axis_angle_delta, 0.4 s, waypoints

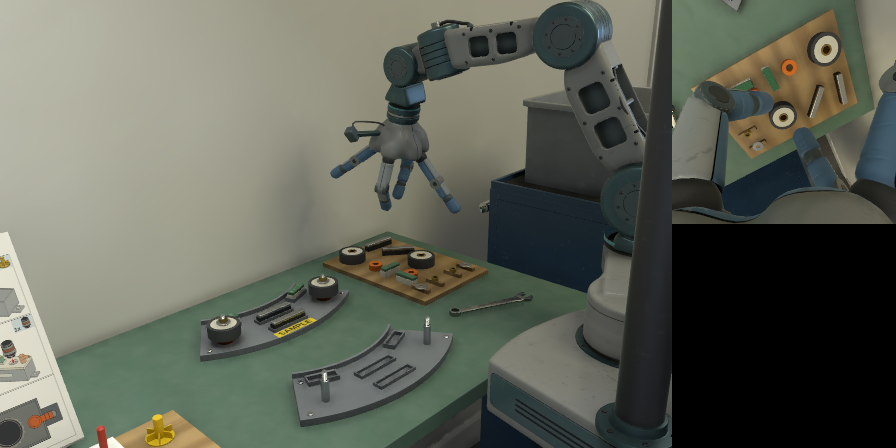R 591 19 175, 20 1 -98, 50 -86 10, 35, tips 0 -27 157, 124 0 138, 0 27 157, -124 0 138. Camera -448 787 582, 80 -49 -34, -53 -85 -4

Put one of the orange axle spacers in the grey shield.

position: 4.5 0.7 -11.4; rotation: -0.01 1.00 0.00 11.9; gripper: 3.6; thumb: 0.0 -0.1 0.0; index: 0.0 0.0 -0.1; middle: 0.0 0.0 0.0; ring: 0.0 0.0 -0.1
